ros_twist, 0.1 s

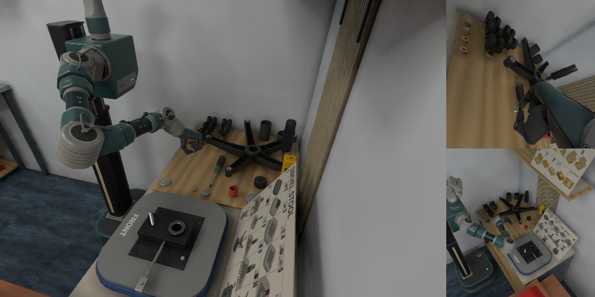R 422 -53 815, 17 -11 -98, 63 78 3, 0, tips 17 37 106, 19 57 107, 7 44 64, -10 42 58, -22 42 52. Base. Camera 741 -842 1429, -20 80 -57, 97 25 2

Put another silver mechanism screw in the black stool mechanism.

twist: {linear: {x: 0.091, y: -0.216, z: 0.024}, angular: {x: 0.04, y: 0.05, z: -0.63}}
gripper: {position: 0.000}
thumb: {thumb_x: 0.000, thumb_y: 0.000, thumb_z: 0.000}
index: {index_x: 0.000, index_y: 0.000, index_z: 0.000}
middle: {middle_x: 0.000, middle_y: 0.000, middle_z: 0.000}
ring: {ring_x: 0.000, ring_y: 0.000, ring_z: 0.000}
little: {little_x: 0.000, little_y: 0.000, little_z: 0.000}
cmd_vel: {linear: {x: 0.000, y: 0.000}, angular: {z: 0.00}}
